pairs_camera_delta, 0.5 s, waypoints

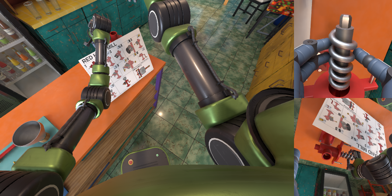R -54 -479 523, -8 60 79, -9 79 -61, 126, tips 0 -75 146, 12 74 147, -12 74 147. L -307 -306 752, -16 36 92, -79 -61 10, 31, tips 0 23 144, 12 -25 146, -12 -25 146. Base. Camera 673, 0 -50 -87

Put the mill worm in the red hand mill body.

R: position x=+1 y=+0 z=-1 rotation rx=+0.1 ry=-0.2 rz=+0.7 | L: position x=+8 y=-11 z=+4 rotation rx=+0.1 ry=-0.1 rz=-0.1 grip=-15 thumb thumb_x=+0 thumb_y=-40 thumb_z=-22 index index_x=+0 index_y=+38 index_z=-19 middle middle_x=+0 middle_y=+39 middle_z=-21 | base forward=+0 left=+0 turn_left=+0.0
